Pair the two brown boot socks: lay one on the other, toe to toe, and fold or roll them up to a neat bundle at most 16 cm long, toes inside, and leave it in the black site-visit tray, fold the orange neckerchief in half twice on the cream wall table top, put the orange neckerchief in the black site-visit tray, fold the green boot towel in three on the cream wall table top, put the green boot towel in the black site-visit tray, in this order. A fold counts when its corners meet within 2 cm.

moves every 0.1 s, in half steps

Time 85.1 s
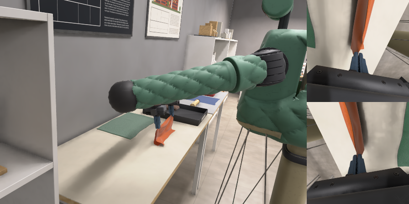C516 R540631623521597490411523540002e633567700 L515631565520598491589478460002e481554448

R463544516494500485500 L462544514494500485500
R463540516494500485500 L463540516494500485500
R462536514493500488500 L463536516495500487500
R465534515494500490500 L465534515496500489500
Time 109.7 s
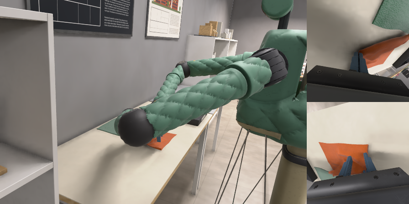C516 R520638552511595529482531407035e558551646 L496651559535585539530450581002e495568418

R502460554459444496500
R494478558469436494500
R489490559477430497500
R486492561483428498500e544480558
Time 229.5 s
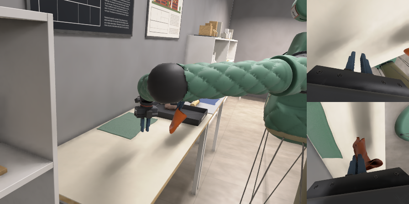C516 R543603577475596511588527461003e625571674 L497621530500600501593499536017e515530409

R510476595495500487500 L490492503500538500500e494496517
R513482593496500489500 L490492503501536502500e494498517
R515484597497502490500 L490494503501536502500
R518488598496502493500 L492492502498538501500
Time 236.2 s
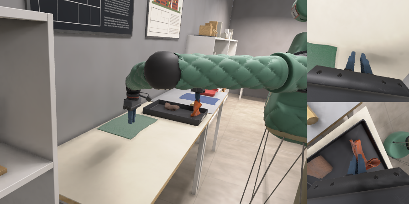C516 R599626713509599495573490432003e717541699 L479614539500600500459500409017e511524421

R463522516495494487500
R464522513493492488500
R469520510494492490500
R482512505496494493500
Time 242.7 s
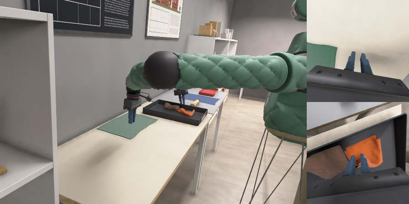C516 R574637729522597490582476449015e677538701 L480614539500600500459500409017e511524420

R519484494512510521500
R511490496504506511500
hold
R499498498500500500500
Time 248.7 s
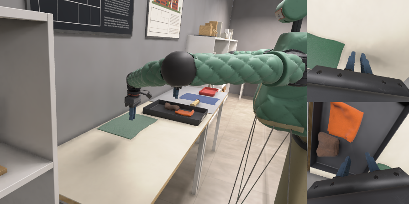C516 R550617701500600500522500403045e667531742 L479614553500600500471500404017e526524440

B519442528
B519444527
B519446526
B518447525
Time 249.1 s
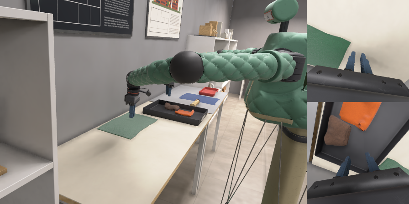C516 R536617716500600500530500405045e649531766 L478614562500600500479500402017e534524453

B516451523
B515455522
B514459520
B513464517
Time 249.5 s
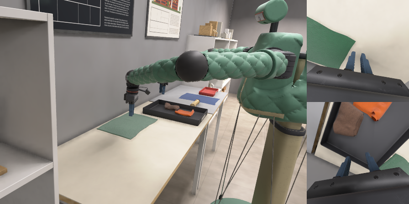C516 R525617726500600500537500407045e634531784 L476614569500600500486500401017e540524464

B510470514
B508476512
B505484508
B503491504
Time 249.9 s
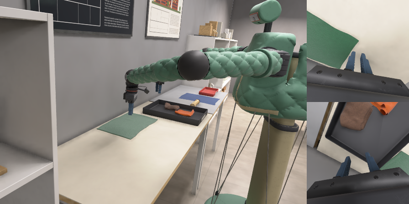C516 R518617732500600500540500408045e625531793 L475614573500600500489500401017e542524470

hold
hold
hold
hold
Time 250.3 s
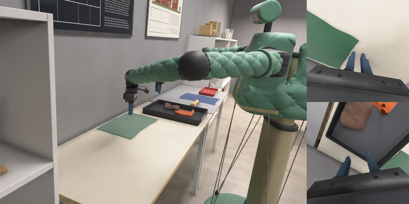C516 R518616732500600500540501408045e625531794 L475614573500600500490500401017e542524470

hold
hold
hold
hold
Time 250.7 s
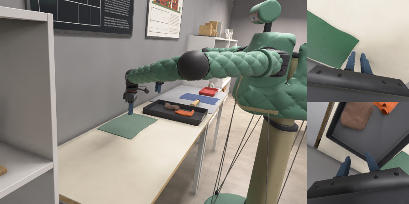C516 R518617732500600500540500408045e625531794 L475614573500600500490500401017e542524471

hold
Le487490518
Re483502494 L502498499e483468523
Re483502494 Le483456528
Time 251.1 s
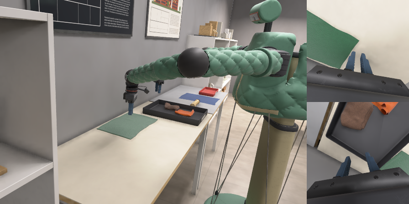C516 R518617732500600500540501408045e625531794 L475614573500600500490500401017e541520472

Le483456530
Le484454529
Le484458532
Le483460535
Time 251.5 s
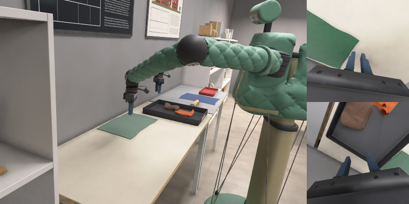C516 R518617732500600500540500408045e625530794 L475614573500600500490500401017e540509475

Le485462534
R501496497e485512494 L501496497500500500528e486460533
R495498475500504500500e470516487 L495498503500502500500e485478534
R489500447500508500500e447514479 L486500508501504502500e483502530
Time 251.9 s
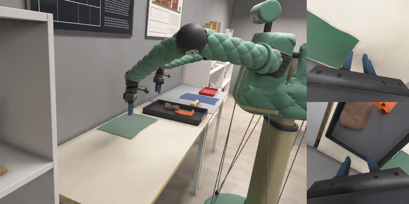C516 R517617730500600500539500408045e623531793 L475614573500600500489500401040e538500480

R480500419502512499500e428512469 L476504511504504503500e482516529
R476500403502514499500e417518462 L472506511504506503500
R475500397502516499500e411516456 L468504513502506503500
R476500395501516502500e411518451 L469504518502506503500
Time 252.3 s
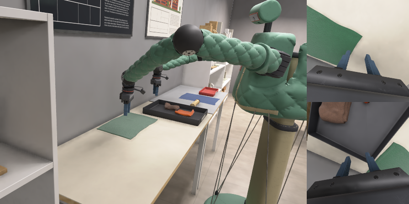C516 R511618711501600501529501404045e609534787 L468616577499600502485501401045e536501484

R476500399501516502500e411516447 L471504518504506503500
R477502396500516500500 L471502518504506503500
R476500395502516499500 L469502515502506503500
R474500396502516499500 L469504515502506503500
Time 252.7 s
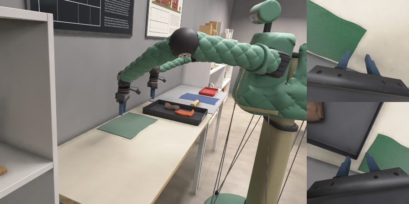C516 R506619690501600502517502402045e592537777 L461617581497600504480503402045e533504489

R473502394500516500500e412516428 L470506517502506503500
R474502396501516502500 L470506517502506503500
R474500396501516502500 L470502517503506505500
R477500396500516500500 L469504515505506504500
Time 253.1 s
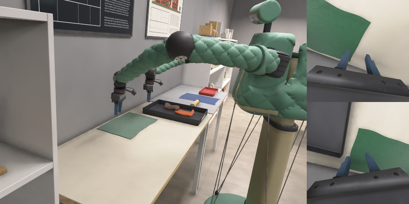C516 R499620667501600503505503400045e576539763 L454619585495600505476504403045e531507493

R476502395502516499500e425518414 L469506518504506503500
R476502399503516501500e428512412 L467508518502508503500
R474504396501516502500 L465508519503508505500
R475506397501516502500 L467510518503506505500
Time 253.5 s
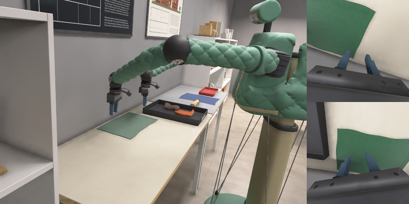C516 R493621645502600504493504400045e561542746 L446621589493599508470506405045e528512499

R476508399501516502500 L469510518502506503500
R476508399501516502500e445520400 L470510519502506503500
R476512399500514500500e449522396 L470514519502506503500e484536550
R474514400501516502500e454526393 L470514517503506505500
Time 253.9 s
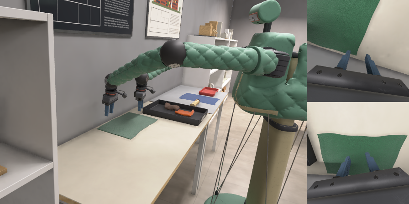C516 R486624623503600505481505402045e550546727 L439625593492599510466507406045e526516505

R475518402501516502500e458526393 L473514517501506506500
R476520399501516502500e463530388 L473518517500506504500
R477522401501516502500e469532387 L473520517502506503500
R476526403501514502500e473526387 L471522518502506503500
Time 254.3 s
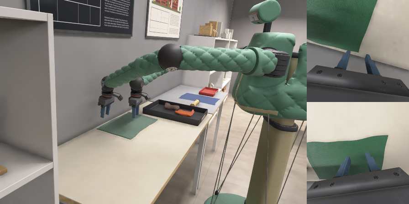C516 R480629601503600506469507405045e542550706 L432629597490599512462507408045e524521511

R476526408501514502500 L473524517502506503500
R479524413501514502500 L476524518502504503500
R483520425501512502500 L478518519500504504500
R488514445501508502500 L484514513500504504500
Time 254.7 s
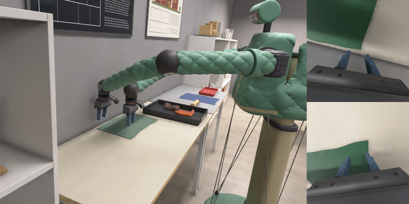C516 R475635582504600507460508409045e538555685 L426635600488598514458507410045e523527517

R492506470 L491504509
R499500489498502501500
L503496501
hold
